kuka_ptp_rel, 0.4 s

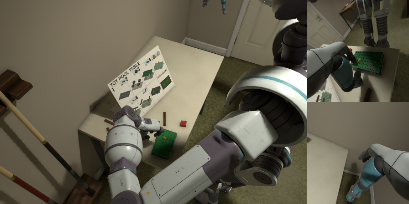R joints 16 73 12 109 68 -72 15, 604 -572 1113, 0 0 -100, 100 0 0, 119, tips 21 -14 152, 30 130 154, 6 130 155. L joints 49 67 -63 114 100 -69 -87, 416 270 829, 1 -1 -100, 49 87 0, 10, tips 24 -37 133, 26 -79 135, 9 -55 91. Torso joints 533. Camera 47 690 1866, 39 -46 -80, -77 -64 0

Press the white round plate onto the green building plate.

R: PTP_REL {A1 -0.09, A2 0.01, A3 0.20, A4 0.13, A5 -0.01, A6 -0.07, A7 0.06}
L: PTP_REL {A1 0.28, A2 2.06, A3 1.78, A4 -8.25, A5 4.61, A6 5.73, A7 2.87}
L: GRIP(10.4)
L: SET_middle({middle_x 0.0, middle_y 1.0, middle_z 1.8})
